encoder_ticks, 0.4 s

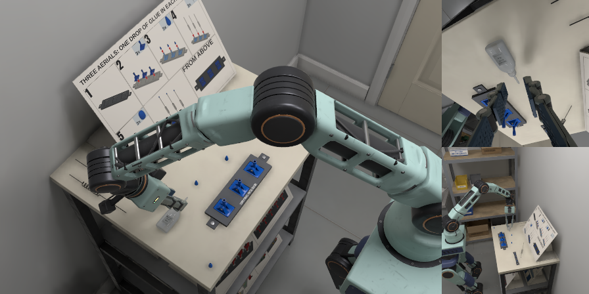R joints -26 50 7 79 -23 73 -37, 509 182 63, -12 -42 -90, 98 -20 -4, 32. Torso joints 389. Base. Camera 111 557 1084, 32 -45 -83, -82 -57 0
1750,2622,2122,2941,1783,2874,1630,32,389,0,0,2048

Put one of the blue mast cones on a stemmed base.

1953,2479,2166,3151,1910,2621,1573,32,389,0,0,2048
